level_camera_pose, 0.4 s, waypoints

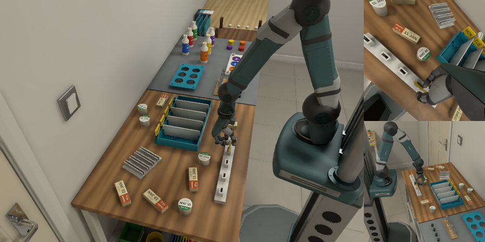R 186 797 778, 58 80 -16, -77 60 21, 0, tips 16 36 124, 18 57 108, 6 44 74. Base. Camera 866, -1 65 76, 100 1 0
R547699445558580484423560521000t500500500i500500500m500500500 B500500500

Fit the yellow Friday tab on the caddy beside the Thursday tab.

R547702445558580484423560521000t500499500i499500500
